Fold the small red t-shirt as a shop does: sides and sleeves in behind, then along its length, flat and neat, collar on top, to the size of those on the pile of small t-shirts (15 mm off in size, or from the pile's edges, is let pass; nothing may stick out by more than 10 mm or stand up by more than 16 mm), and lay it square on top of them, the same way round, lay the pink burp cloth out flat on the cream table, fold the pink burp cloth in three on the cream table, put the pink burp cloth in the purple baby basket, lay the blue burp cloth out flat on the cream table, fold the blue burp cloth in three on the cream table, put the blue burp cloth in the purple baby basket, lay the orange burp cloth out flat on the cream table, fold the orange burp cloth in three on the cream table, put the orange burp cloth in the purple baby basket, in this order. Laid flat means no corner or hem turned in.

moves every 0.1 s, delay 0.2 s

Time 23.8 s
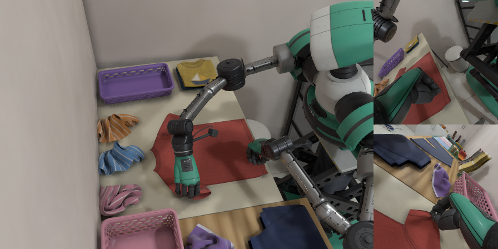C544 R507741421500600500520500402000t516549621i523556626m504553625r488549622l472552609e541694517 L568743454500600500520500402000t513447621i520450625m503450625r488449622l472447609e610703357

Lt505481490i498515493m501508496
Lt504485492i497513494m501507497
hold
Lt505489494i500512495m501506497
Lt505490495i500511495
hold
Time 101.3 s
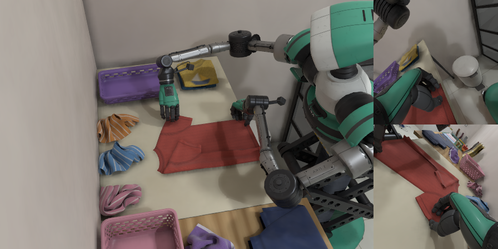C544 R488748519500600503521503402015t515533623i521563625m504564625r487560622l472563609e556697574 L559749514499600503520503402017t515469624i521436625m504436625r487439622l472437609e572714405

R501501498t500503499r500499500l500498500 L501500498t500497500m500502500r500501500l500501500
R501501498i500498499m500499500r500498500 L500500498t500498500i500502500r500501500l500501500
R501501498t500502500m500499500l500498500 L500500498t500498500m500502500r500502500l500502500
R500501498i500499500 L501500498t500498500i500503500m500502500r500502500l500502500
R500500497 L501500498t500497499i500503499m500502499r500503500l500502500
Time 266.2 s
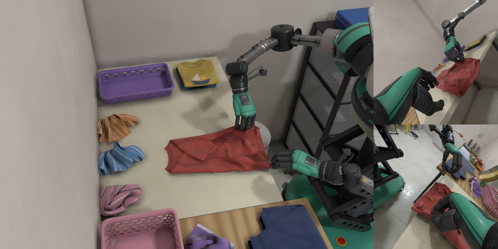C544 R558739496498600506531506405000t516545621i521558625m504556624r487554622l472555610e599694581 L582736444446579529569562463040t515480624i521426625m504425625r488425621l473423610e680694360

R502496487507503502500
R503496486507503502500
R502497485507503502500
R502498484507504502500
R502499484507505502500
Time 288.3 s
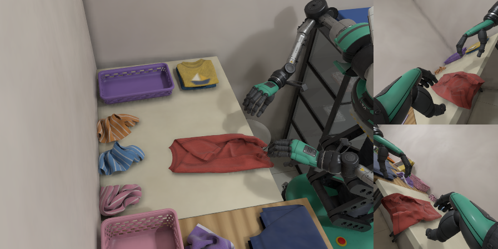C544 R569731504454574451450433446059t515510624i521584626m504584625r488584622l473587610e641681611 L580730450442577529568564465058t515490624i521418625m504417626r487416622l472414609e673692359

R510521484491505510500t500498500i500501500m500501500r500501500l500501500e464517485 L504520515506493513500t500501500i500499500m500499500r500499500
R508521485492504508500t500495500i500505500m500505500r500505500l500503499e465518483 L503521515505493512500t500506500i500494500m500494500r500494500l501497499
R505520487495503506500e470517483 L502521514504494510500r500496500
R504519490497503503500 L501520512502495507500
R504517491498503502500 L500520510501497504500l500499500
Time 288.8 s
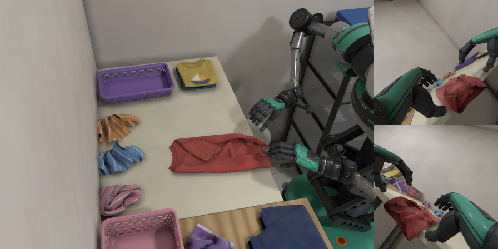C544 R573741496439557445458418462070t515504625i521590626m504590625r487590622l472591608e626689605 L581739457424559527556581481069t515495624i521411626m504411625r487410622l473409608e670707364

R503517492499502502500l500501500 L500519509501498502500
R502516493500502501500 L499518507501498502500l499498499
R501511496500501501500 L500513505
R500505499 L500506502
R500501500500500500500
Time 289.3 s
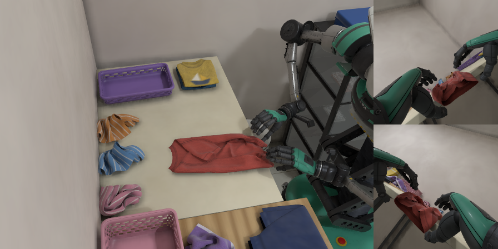C544 R575749491435553446459415466074t515503625i521591626m504591625r487592622l472594608e617697597 L581749461419553524551585485074t515498624i521409626m504409625r487408622l473409608e667719371

hold
Rt500498500i500501500m500501500r500501500l500501500 Lt500501500i500499500m500499500r500499500
R499500498t500493500i500507500m500507500r500507500l500505498 L498500500t500506500i500493500m500493500r500493500l499491497
R497500494t500495500i500504500m500501500r500502500l500502499 L496500501t500504500i500496500m500498500r500497500l499496499
R495501493t501495500i500504500m500505500r500505499l500505498 L494500501t500505500i500496500m500495500r500495500l500493497
R494502494t501493499i500505500m500509500r500508499l500507497 L493502502t500508499i500493499m500492500r500492500l500493496
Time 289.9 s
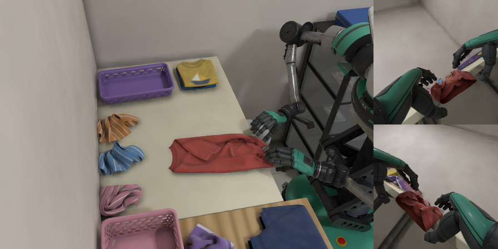C544 R575750491435553446459415466079t514500625i521594626m504593625r487594622l472594607e616698596 L581750462419553524551585485078t515500624i521406626m504407625r487406622l473409608e666720372

R493502494t500492499i500506500m500510500r500510500l500507496 L491503502t500509499i500492499m500490500l500491495
R490502493i500506499r500506500 L488502503r500493500e490502504
R489501492r500502500 L487500503i500498500
R488499492t500503501i500501500l499501500 L486499503i500502501m500501500r501500500
R492495494t500504501i500498501r500494500l499499501 L491496502t500495501i500504501m500504500r500504500l500503502
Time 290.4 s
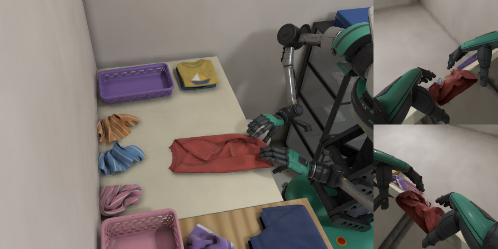C544 R571751487435553446459415466096t515489623i521603625m504604625r487605622l473601604e613700593 L576751463419553524551585485096t515511623i521396625m504396625r487396622l472397603e663721374

R497492499t500509502i500495501m500498500r500493500l499498501 L497493501t500492502i500502500m500501500r500507500l500505503
R502491502t500503501i500498501r500498500l500498501 L502490499t500487503i500504501m500503501r500506500l500505503
R503491502t500504500i500495500m500492500r500496500l500496502 L503490499t500495500i500504500m500505500r500502500l500501500
R503491502t500508499i500491500m500488500r500491500l500495502 L504491499t500492499i500509500m500511500r500506500l500503502
R503491503t500509499i500489499m500488500r500488500l500495502 L504491498t500494499i500510500m500511500r500511500l500506503
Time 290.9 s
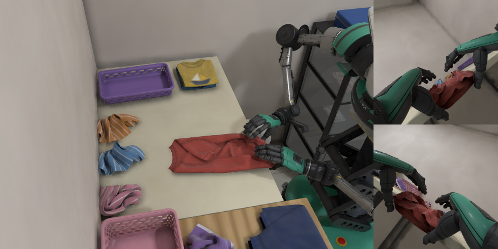C544 R568749485435553446459415466091t515496625i521600626m504603625r487600622l472597606e612700592 L572749463419553524551585485090t515504625i521400626m504398625r487400622l472400605e661721375

R503491503t500509499i500490499m500488500r500488500l500492502e502494503 L504491499t500491499i500510499m500512500r500511500l500507503
R503492502t500502500i500496500m500494500r500496500l500493501 L504492499t500496500i500510500m500511500r500511500l501506503
R503493502t500507500i500498500m500498500r500495500 L504494499t500492500i500510500m500512500r500511500l500509502
R503494502t500503500i500497500m500498500l500497500 L504494499t500496500i500505500m500505500r500505500l500508501
R503496501t500508500i500495500m500495500r500495500l500494500 Lt500496500i500505500m500504500r500505500l500510500
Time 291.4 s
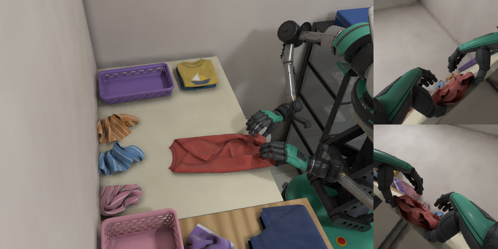C544 R569744486435553446459415466066t515506624i521587625m504587625r487586622l472587609e613697595 L574744463419553524551585485063t515493624i521415625m504415625r488413622l472408608e662719373

R502498501t500505500i500495500r500495500 L501498500t500497500m500502500l500505499
Ri500495500m500495500r500495500 Lt500496500
Rt500504500i500495500m500495500 Lt500499500r500502500l500501500
Rt500505500i500497500m500498500r500496500l500498500 Lt500495499i500504499m500502499r500507500l500507500
Rt500499500i500499500m500499500r500499500l501500500 Lt500498500i500500499m500500499r500500499l500500499
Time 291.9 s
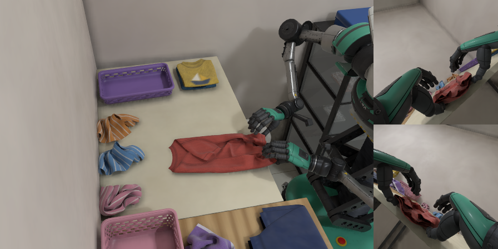C544 R570743487435553446459415466053t515513624i521581625m504581625r487580622l472580609e614696596 L575742463419553524551585485049t515486624i521423626m504422626r488422622l473420609e663719372

Rt500501500i500499500m500499500r500498500l500498500 Li500499500r500498500l500498500
Rr500501500l500501500 Lm500499500r500496500
Rt500501500r500499500l500498500 Lt500499500i500500501r500501500l500502500
R501500499i500499500m500498500r500497500l500497500 L501500500m500499501r500505500l500505500
R502501499t500505500i500497500r500495500l500495500 L502500500t500494499i500503499m500501500r500505500l500505500
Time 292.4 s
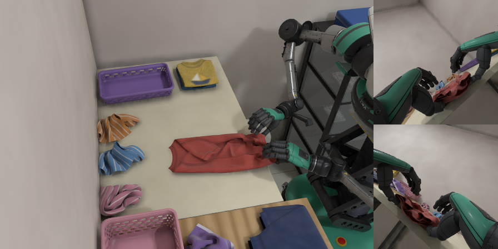C544 R570743487435553446459415466046t515516624i521578625m504578625r487577622l472579609e614696596 L575742463419553524551585485046t515484624i521423625m504423625r488422622l472420609e663719372

R502502500t500503500m500497500r500497500 L503502500t500497500i500504499m500503500r500502500l500502500
R502502501t500505500i500494500m500495500r500495500l500495500 L503503500t500496500i500506500m500506500r500504500l500504500
R502503501t500504500m500495500r500495500l500494500 L502503500t500497500i500504500m500510500r500505500l500505500
R502503502t500505500i500494500m500494500r500495500 L502503499t500495500i500504500m500505500r500505500l500505500
R502503502t500504500i500495500m500495500r500495500l500495500 L502503499t500491500i500505500m500505500r500505500l500505500
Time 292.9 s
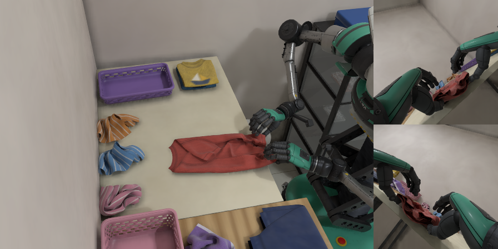C544 R571744487435553446460415466037t515520624i521573625m504573625r487571622l472572609e614697596 L577743463419553524551585485037t515479624i521428625m504427625r488429622l472427609e664719372

R502503501t500505500i500494500m500494500r500495500l500495500 L502503500t500496500i500505500m500505500r500505500l500505500
R501503501t500506500i500495500m500495500r500495500l500495500 L502503500t500496500i500504500r500505500l500505500
R501503501t500506500i500495500m500495500r500495500l500495500 L502503500t500496500i500504500m500505500r500505500l500505500
R502503501t500505500i500495500m500495500r500495500l500495500 L502502499t500492500i500504500m500505500r500505500l500505500
R502503501t500505500i500495500m500495500r500495500l500495500 L502502499t500497500i500504500m500505500r500505500l500505500
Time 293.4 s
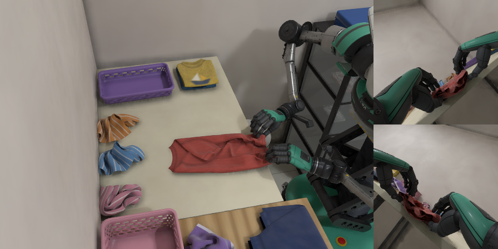C544 R572745488435553446460415466021t515528625i521564625m504565625r487563622l472564609e615697596 L577745462419553524551585485021t515472624i521435625m504436625r488437622l472435609e664719372

R502502501t500505500i500495500m500494500r500495500l500495500 L502502499t500496500i500505500m500505500r500505500l500506500
R502502501t500505500i500495500m500494500r500495500l501495500 L502503500t500496500i500504500m500505500r500505500l500506500
R501502501t500506500i500494500m500494500r500494500l501495500 L501502500i500505500m500505500r500505500l501506500
Rt500505500i500494500m500494500r500494500l500495500 Lt499496500i500505500m500505500r500506500l501506500
Rt500506499i500493499m500494499r500494500l500495500 Lt499496500i500505500m500505500r500506500l500506500
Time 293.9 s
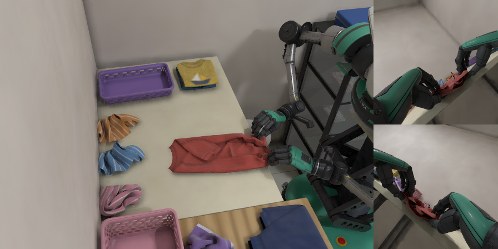C544 R573747488435553446459415466007t515535625i521557626m504556626r487555622l472556609e615698596 L578747462419553524551585485007t516464624i521442625m504443625r488445622l472444609e665720372

Rt500508499i500492498m500493499r500495500l500495500 Lt500495500i500505500m500506500r500506500
Rt500505499m500495499 Lt500494500i500506500m500506500
Rt500512497m500496498 Lt500492499i500507499m500506499
Rt501520493i499490496m501494496 Lt500494498m500503498
Rt502524491i498488495m501493496 Lt501486496i499508497m501506497
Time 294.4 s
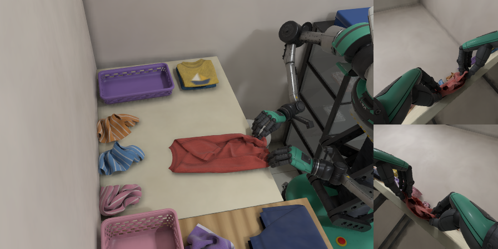C544 R573747489435553446459415466002t515535626i521553626m504552627r487547622l472549609e615698596 L578747462419553524551585485001t515463626i521446627m504449627r487453622l472451609e665720372

Lt501479493i498511496m501508496
Lt502475491i498512495
hold
Lm501508496
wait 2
R500497500501500499500 L500497499499500499500
R500494501501499498500 L500495499499501498500
R500492501502499497500 L500493499499501497500
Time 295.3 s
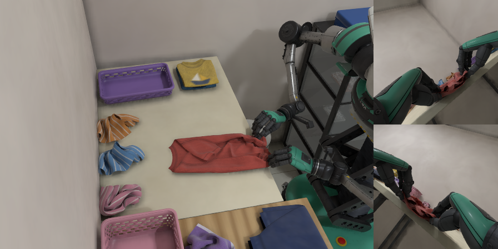C544 R573747489435553446459415466001t515537625i520553626m504552626r487547622l472549609e615698596 L578747462419553524551585485000t515464626i520449626m504450627r487453622l472451609e665720372

R500492501503499497500 L500492499499501496500
R499492501503499497500 L499491498499501496500e497490494
R499492502502499497500 L499492498499501496500
R500493501502499497500 L500493499498501496500
R500493501502499498500 L500493500499501497500
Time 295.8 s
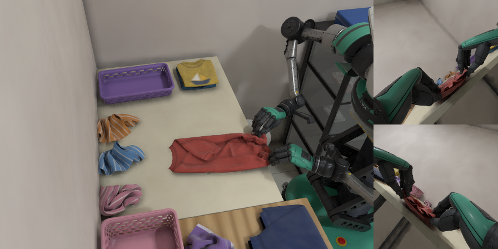C544 R573744489438558447456419462001t515537625i520553626m504552626r487547622l472549609e617695599 L578743461422558524555582483000t515464626i520449626m504450627r488453622l472451609e665716370

R500496500501499499500
R500498500
hold
hold
hold
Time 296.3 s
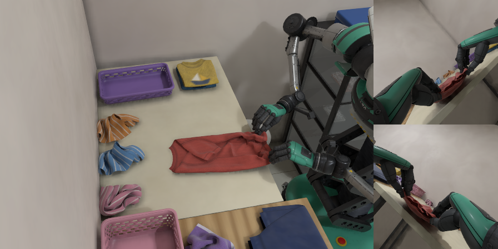C544 R573741489441561448454421459001t515537625i520553626m504552626r487547622l472549609e619692600 L578741461425561525559579481000t515464626i520449626m504450627r488453622l472451609e664714369

hold
hold
L500500499
hold
L500500500
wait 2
R501502500 L501503500
R501505500 L502506500
R501507501 L502508501
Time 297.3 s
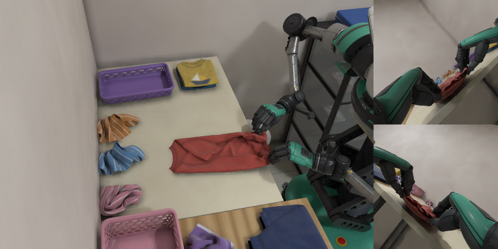C544 R573741489441561448454421459001t515537625i520553626m504552626r487547622l472549609e619692600 L578741461425561525558579481000t515464626i520449626m504450627r488453622l472451609e664714369

R502508501 L501508501
R502508500e496501497 L501508500
R501506500e495500497 L501506500i500511496
R501503500 Lt502481493i500507497m500504497r500497500l500498500
L499499501t501488497i501501500m500501498r500496500l500496500
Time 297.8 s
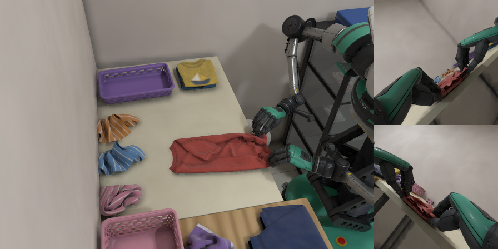C544 R573745490441561448454421459001t515537625i520553626m504552626r487547622l472549609e618694599 L579746461425562524559579481000t515464626i520449626m504450627r488453622l472451609e665715370

L497495501t500500498i500495500m500492499r501494498l500491500
L497495501t500495499i500498500m501498499r500496500l500496500
L497497501t500500498i500494498m501494499r500492500l500494500
L497499501t500497498i500494498m500499499r499496501l501498500
L500500499t500503498i500486498m500493499r500493500l500494500
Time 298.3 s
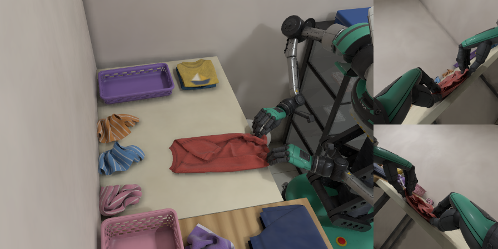C544 R574746490441561448454421459001t515537625i520553626m504552626r487547622l472549609e617694599 L578745461425561525558579481003t515464625i521447626m504445626r488447621l472444609e664716370

L504501495t500502499i500491498m500499500r500498500l500497500
L507502490t500508500i500494500m500494500r500493500l500493500
L508501486t500511501i500494501m500490501r500491500l500492500
L508498481t500516501i500490502m500487500r500488500l501489500
L507494479499501499500t500504501i500499501m500496500r500496500l500495500
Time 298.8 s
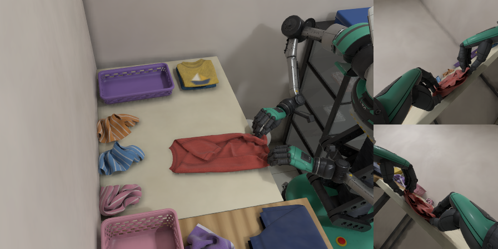C544 R574746490441561448454421459001t515537625i520553626m504552626r487547622l472549609e617694599 L579745459425561525559579481016t515468623i521434624m504438625r487438621l472436609e666715369

L502489483499504498500t500505500i500497500m500496500r500494500l500493500
L497486489498507496500t500501500r500497500l500496500
L495485494497508495500t500508500i500492500m500492500r500491500l500491500
L495484496497509495500t500502500i500499500m500498500r500498500l500498500
L495484497498510494500t500504500i500497500m500496500r500496500l500496500
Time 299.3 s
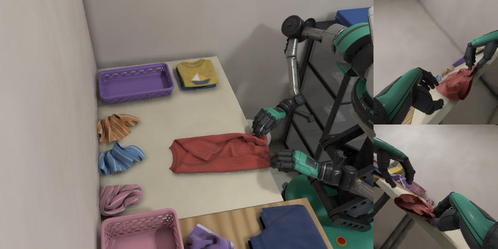C544 R574746490441561448454421459001t515537625i520553626m504552626r487547622l472549609e617694599 L581741451430565528560576475036t515478624i521427625m504428625r487427622l472425610e673705363

L494485497497510494500t500501500i500499500m500499500r500499500l500499500
L492487497497510494500
L491488498496511494500i500501500m500501500r500501500l500501500
L489488501496512495500i500501500
L487489504496513496500t500499500m500501500r500502500
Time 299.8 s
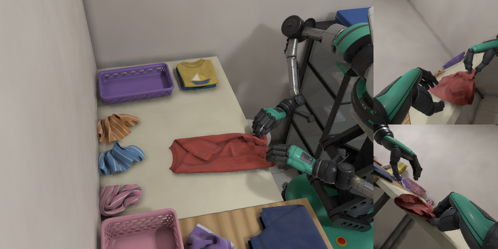C544 R574746490441561448454421459001t515537625i520553626m504552626r487547622l472549609e617694599 L577734449443574536562567460044t515483624i521423625m504423625r487423622l472421610e673695360

L486490509496513496500t501494500i500502500m500501500r500501500l500501500
L485489512496513496500t500498500m500502500r500502500
L482489515495513496500t500496500i500502500r500501500l500502500
L480490518494514496500t499500500r500501500l500500499
L479492521494515495500t500500499i500501500m500501500r500501500l500502500
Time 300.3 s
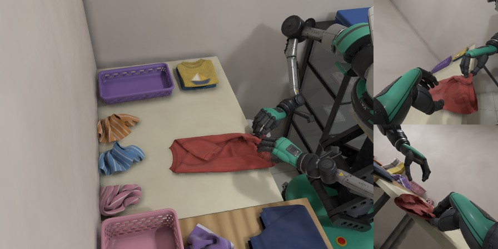C544 R574746490441561448454421459001t515537625i520553626m504552626r487547622l472549609e617694599 L571729454458581542555559441039t515479625i521426625m504426625r487425622l472422610e661683360

L478493522494515495500t501500500i500501500m500501500r500502500l500501500
L479495523494514496500t501500500m500501500l500502500
L480497523495513496500
L481500526496511497500
L480502529497509499500
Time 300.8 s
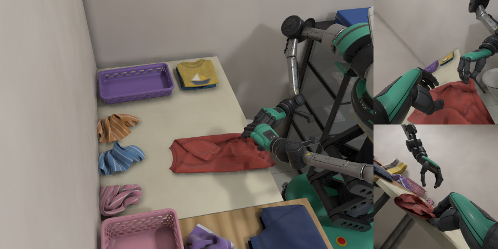C544 R574746490441561448454421459001t515537625i520553626m504552626r487547622l472549609e617694599 L560726465477588542541548422037t515479624i521427625m504427625r488427622l472425609e638661373

L480504530498508500500
L481506529498508499500
L485508526498507499500
L488509522498507500500
L492510516498506500500
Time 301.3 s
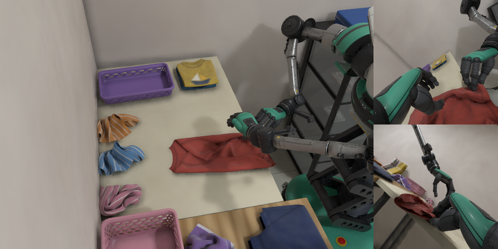C544 R574746490441561448454421459001t515537625i520553626m504552626r487547622l472549609e617694599 L550728480487590541528543414037t515479624i521427625m504427625r488427622l472425609e621659392

L495512510499504500500
L498517505
L499521504
L500522505
L499520506
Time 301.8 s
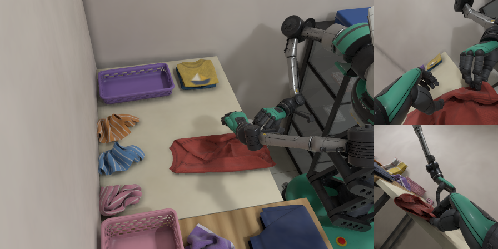C544 R574746490441561448454421459001t515537625i520553626m504552626r487547622l472549609e617694599 L547736487491591540522541411037t515479624i521427625m504427625r488427622l472425609e614664401

L499512505
hold
L500500500
hold
hold
L502501501
